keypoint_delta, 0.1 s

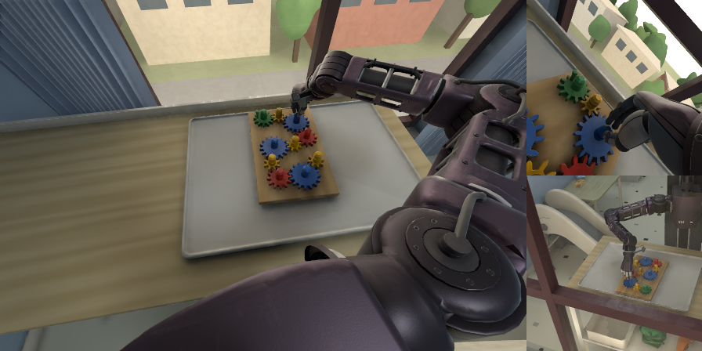R 105 413 476, 0 100 0, -29 0 96, 9, tips 13 28 104, 20 49 105, 5 51 105, -9 34 51, -18 34 47. Base. Camera 496, 0 86 52, 100 0 0

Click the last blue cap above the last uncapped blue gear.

R507463501501499492498499507t500495500i500506500m500505500r501500501l500500501 B500500500
